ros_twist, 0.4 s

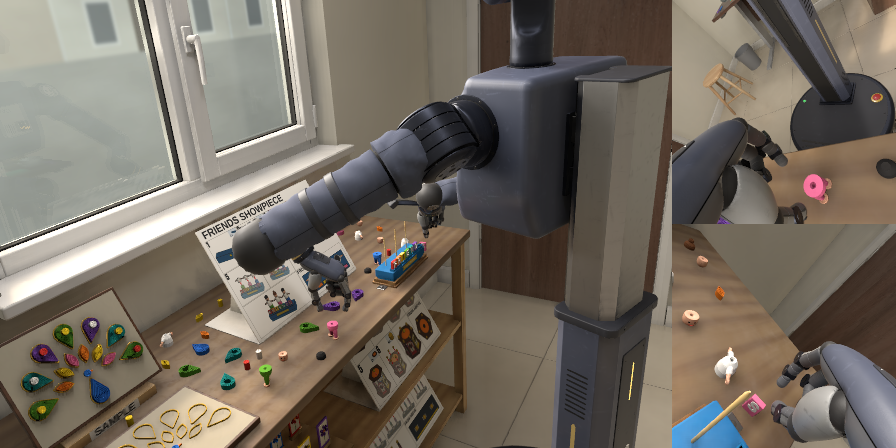R 540 -223 800, 14 -15 -98, 68 -70 21, 0, tips 16 45 122, 21 76 125, 6 36 72, -9 33 68, -20 34 62. L 389 245 815, 0 -1 -100, 73 69 0, 27, tips 15 -18 124, 15 -76 125, 6 -44 74, -10 -40 66, -21 -39 60. Base. Camera -518 847 1443, 76 -54 -36, -60 -79 -10

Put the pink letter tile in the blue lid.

right_twist: {linear: {x: 0.000, y: 0.000, z: 0.000}, angular: {x: 0.00, y: 0.00, z: 0.00}}
right_gripper: {position: 0.000}
right_thumb: {thumb_x: 0.000, thumb_y: 0.000, thumb_z: 0.000}
right_index: {index_x: 0.000, index_y: 0.000, index_z: 0.000}
right_middle: {middle_x: 0.000, middle_y: 0.000, middle_z: 0.000}
right_ring: {ring_x: 0.000, ring_y: 0.000, ring_z: 0.000}
right_little: {little_x: 0.000, little_y: 0.000, little_z: 0.000}
left_twist: {linear: {x: -0.001, y: 0.005, z: -0.001}, angular: {x: 0.00, y: 0.01, z: -0.03}}
left_gripper: {position: 0.026}
left_thumb: {thumb_x: 0.000, thumb_y: 0.000, thumb_z: 0.000}
left_index: {index_x: 0.000, index_y: 0.000, index_z: 0.000}
left_middle: {middle_x: 0.000, middle_y: 0.000, middle_z: 0.000}
left_ring: {ring_x: 0.000, ring_y: 0.000, ring_z: 0.000}
left_little: {little_x: 0.000, little_y: 0.000, little_z: 0.000}
cmd_vel: {linear: {x: 0.000, y: 0.000}, angular: {z: 0.000}}
